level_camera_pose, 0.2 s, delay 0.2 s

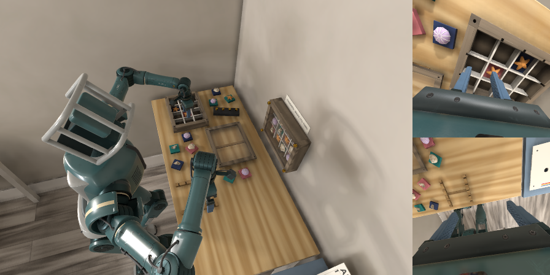R -2 859 422, 0 100 0, 28 0 -96, 110. L -111 1096 1051, 0 100 0, -45 0 90, 43. Base. Camera 1180, 0 78 62, 100 0 0
R500715355500600500528500404110 L472774513500600500455500590043 B500500500

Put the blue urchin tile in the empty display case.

L473773487500600500486500599047
